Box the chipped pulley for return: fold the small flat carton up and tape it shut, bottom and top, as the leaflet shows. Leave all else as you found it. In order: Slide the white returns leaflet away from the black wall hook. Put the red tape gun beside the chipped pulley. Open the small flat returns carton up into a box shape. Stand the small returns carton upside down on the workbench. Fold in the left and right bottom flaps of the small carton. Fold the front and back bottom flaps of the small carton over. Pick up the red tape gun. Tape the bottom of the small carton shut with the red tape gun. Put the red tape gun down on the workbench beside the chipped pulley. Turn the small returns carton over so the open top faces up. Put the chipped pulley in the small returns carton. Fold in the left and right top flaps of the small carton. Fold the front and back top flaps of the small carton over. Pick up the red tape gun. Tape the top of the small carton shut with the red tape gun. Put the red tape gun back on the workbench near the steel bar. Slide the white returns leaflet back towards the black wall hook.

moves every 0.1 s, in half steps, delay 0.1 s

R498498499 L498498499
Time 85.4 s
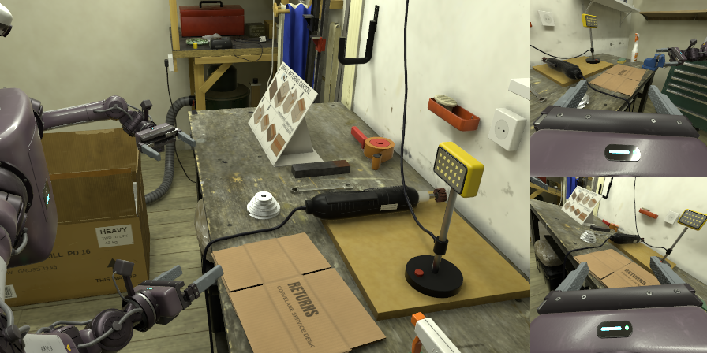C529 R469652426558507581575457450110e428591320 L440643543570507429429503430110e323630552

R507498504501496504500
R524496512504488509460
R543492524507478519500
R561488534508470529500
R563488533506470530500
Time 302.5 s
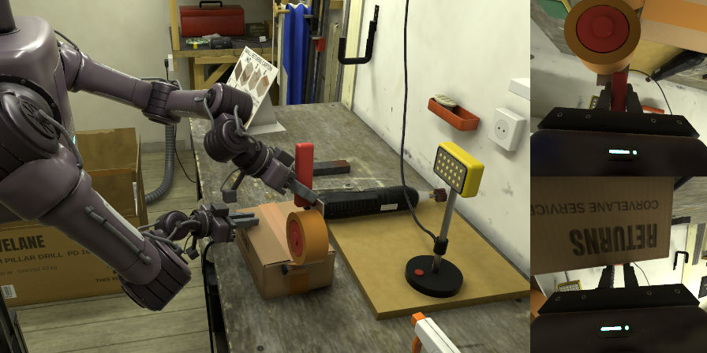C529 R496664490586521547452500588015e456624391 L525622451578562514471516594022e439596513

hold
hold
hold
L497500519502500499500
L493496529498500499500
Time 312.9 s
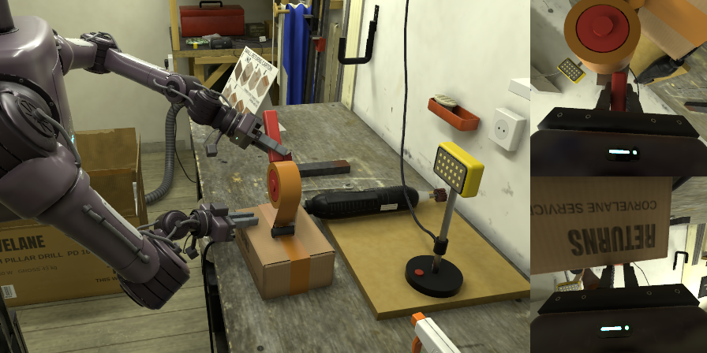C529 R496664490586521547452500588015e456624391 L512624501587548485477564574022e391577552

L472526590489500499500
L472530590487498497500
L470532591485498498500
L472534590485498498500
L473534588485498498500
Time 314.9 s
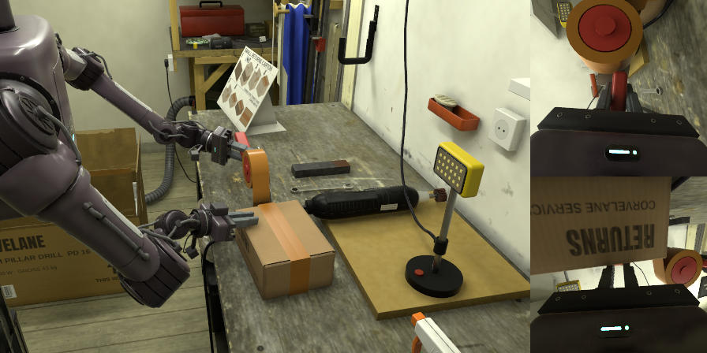C529 R495664490586521547452500588015e456624390 L494654555593518468490596525022e380586549

L505510478502502501500
L508492475507502502500
L509476471511504503500
L512460466518504506500
L514452459525502508500
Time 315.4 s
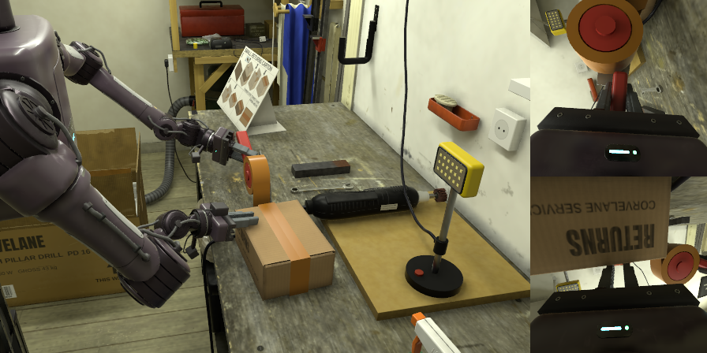C529 R496664490586521547452500588015e456624390 L496652551592528471486590542022e378580551

L515450455527502509500
L513454455527502509500
L514458453527504507500
L514460453527504507500
L514464453525502508500
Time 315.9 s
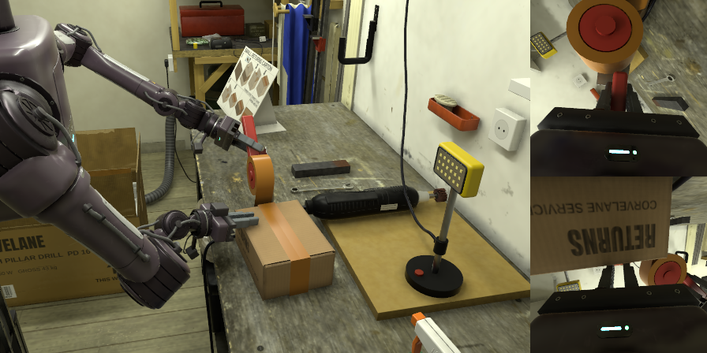C529 R496664490586521547452500588015e456624390 L499642541588544481479572566022e373572553

L515470457522500507500
L510482468511502503500
hold
L502496491
hold
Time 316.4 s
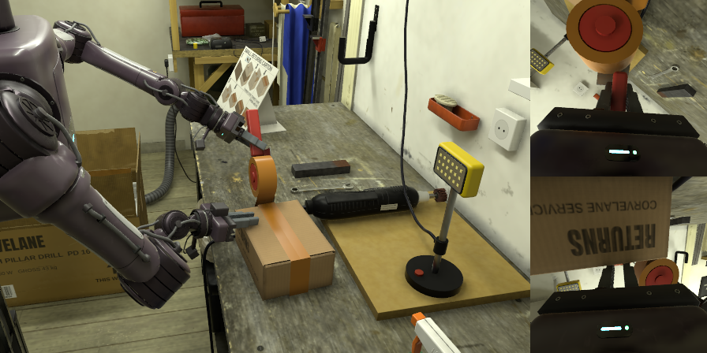C529 R496664490586521547452500588015e456624390 L501637535585551489475558577022e374570553

L500496494
L497494503
R499524490 L490494517489500497500
R499512490 L480494542489500497500
R496496491 L472494559493500496500
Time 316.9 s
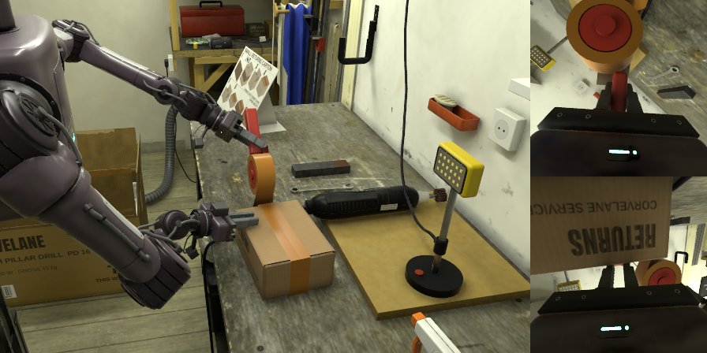C529 R496664490586522547452500588015e457624390 L499637540586549486476563574022e371569553

R481470491 L475482554507506496500
R467444486497500503500 L482470536526514495500
R469438467487494497500e503504470 L489468520544522493500
R483446451472490489500e499510449 L491478506554528492500
R501460442461484484500e498510436 L495484505558530491500
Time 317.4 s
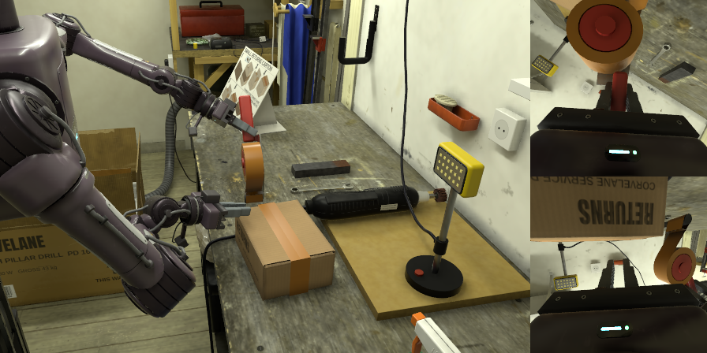C529 R490652484584528547448512585015e458625382 L495632550586550487492538592022e366565552

R516472442454480481540e498506428 L498486507556530492500
R520478443451478478540e493504425 L494488510556530493500
R518480444451478478540e493498425 L492486510556530493500
R516480442451476478540e511484431 L489486507556530493500
R516478442451474478540 L487488505559532495500
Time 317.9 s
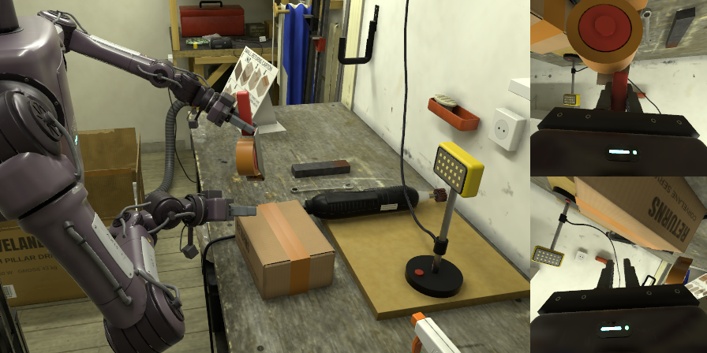C529 R494646470580534550440553561024e457625365 L494629553586551489518489598022e364563552

R516478442450474476538 L489488505559532495500
R518480442453474477500 L489488505559532495500
R518480442453474477500 L486490504559532497500
R516480442455472477500 L484490502559534497500
R514478443455470477500e526426425 L484490502559534497500
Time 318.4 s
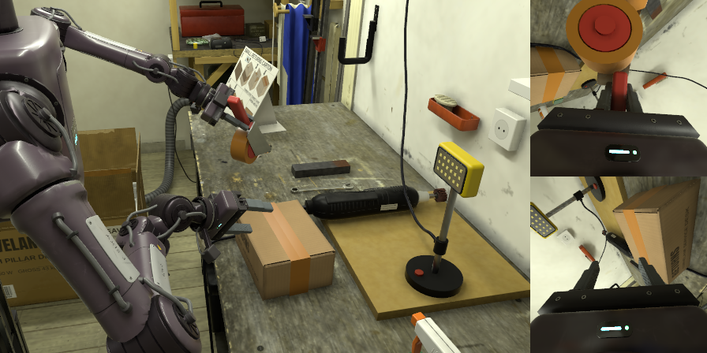C529 R500640453574541552448585508070e467610342 L490627555585553493545436562022e361561551

R515478440455470477500e519420425 L482492503559532497500
R515480440457470476500e507418424 L482492501560532499500
R516480442457468476500 L481494499560534499500
R516478442457468476500 L484492500560534499500
R516480442458468476500 L484496500558534499500
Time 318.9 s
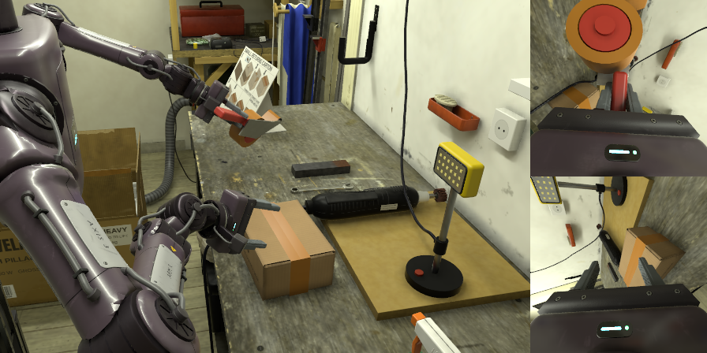C529 R505634438569548554473587458070e468588321 L486626556584555496555416502022e358559550

R514480443459466478500 L483494498558534499500
R514480443459464478500 L482494501560534501500
R515480440460464475500 L482492501560534501500e489500499
R515482440460464475500 L481494499560536501500
R513480441460462475500 L483492498560536501500
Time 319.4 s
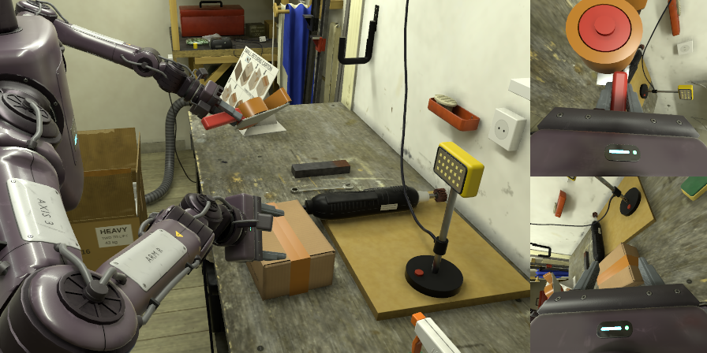C529 R509629422563554556512565425070e457569308 L482625557582557499546433442022e354557548

R515480440460462475500 L483494498558536501500
R516480442462462475500 L483494498558536501500
R516478442464462474500 L482496501558534501500
R516478442465460476500 L482494501558534501500
R516480442465460476500 L477492500555534504500
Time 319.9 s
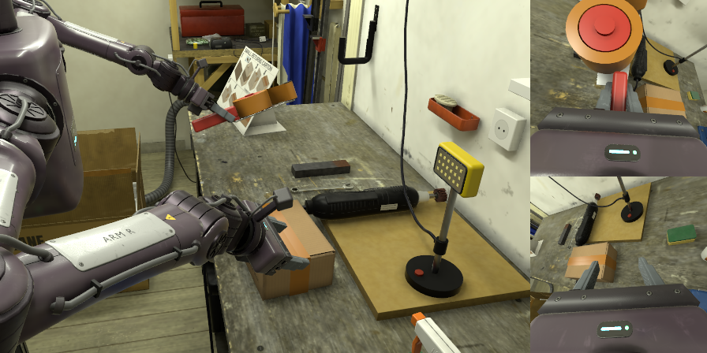C529 R514624408556560557549531419070e446559302 L478625557581558502523472407022e352555547

R516480442466460474500 L455492503539520516500
R517478440471462475500 L431490506522504527500e468484481
R520474433481474484500 L409486507509490535500
R520472428490486492500e459486492 L399482508501482537500
R517476440 L415484506498486523500
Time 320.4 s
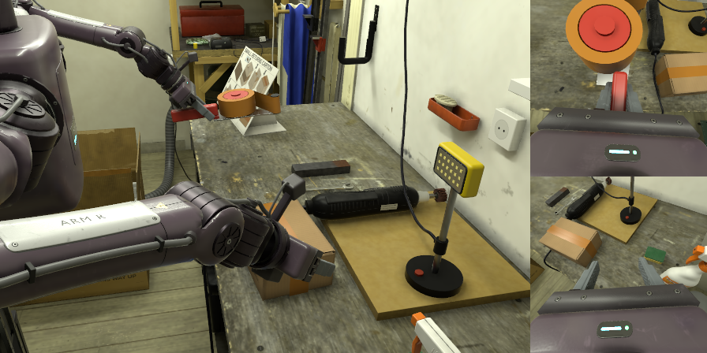C529 R519618392550564558576500435070e434551300 L461623559565575511517500401022e344550543

R513484455 L443488503
R508492477 L471494501500500500500
hold
hold
hold
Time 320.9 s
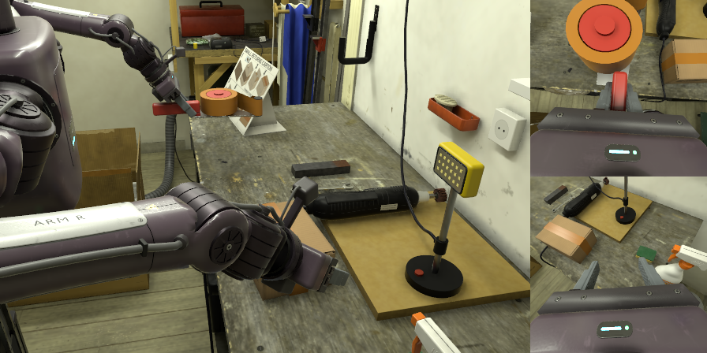C529 R522615384550565558577499436070e429550299 L451621560558580512520500402022e338547538

hold
R495498495
L495492495
L495492495
hold
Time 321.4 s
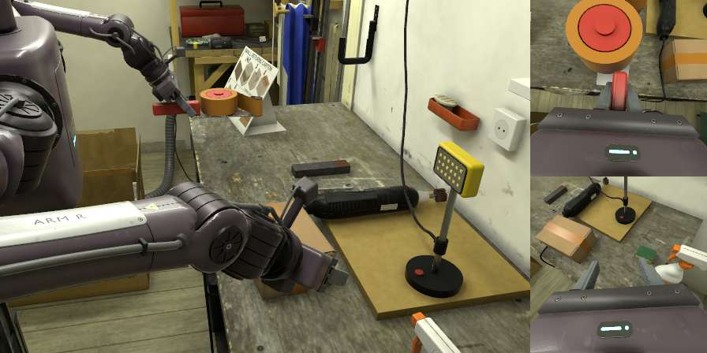C529 R521615384550564558577499436070e429549299 L450621560558580512521500402022e338546538

hold
hold
hold
B500500499
B499503497
B497508492
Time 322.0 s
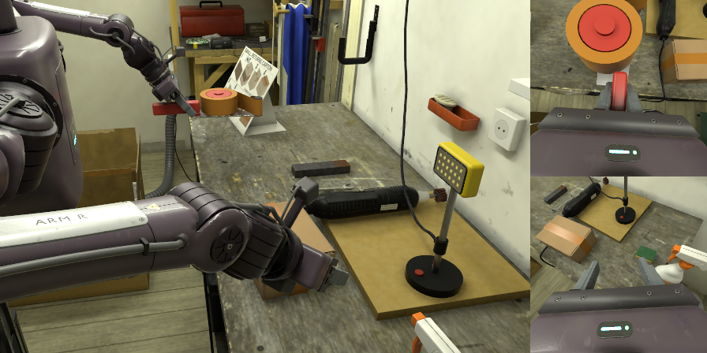C529 R522615384550565558577499436070e429549299 L450621560558580512520500402022e338546538

B496513487
B494518482
B492524478
B491529473
B490533468
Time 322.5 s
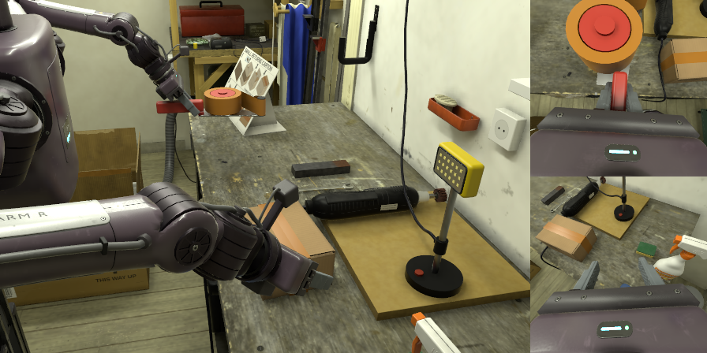C529 R514615383553564555573499432070e417549304 L453621562559580509515500401022e339546547

B488537463
L498496501 B486542459
B486546456
B485549452
B484553449
